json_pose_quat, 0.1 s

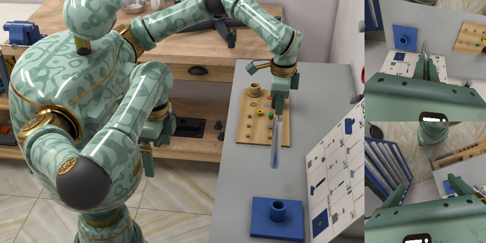R 283 -162 359, 0 0 -100, 0 100 0, 110. L 532 157 317, 1 1 -100, -2 100 1, 10. Base. Camera 610 -969 1099, -25 76 -60, 96 28 -4
{"right": {"position": [0.283, -0.162, 0.359], "rotation": [0.000, 0.000, -1.000, 0.001], "gripper": 0.110}, "left": {"position": [0.532, 0.157, 0.317], "rotation": [0.004, -0.012, 1.000, 0.007], "gripper": 0.010}, "base": [0.000, 0.000, 0.000]}

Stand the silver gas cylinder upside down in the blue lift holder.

{"right": {"position": [0.282, -0.162, 0.359], "rotation": [0.000, 0.000, -1.000, 0.000]}, "left": {"position": [0.547, 0.105, 0.313], "rotation": [0.006, -0.012, 1.000, 0.006], "gripper": 0.000}}
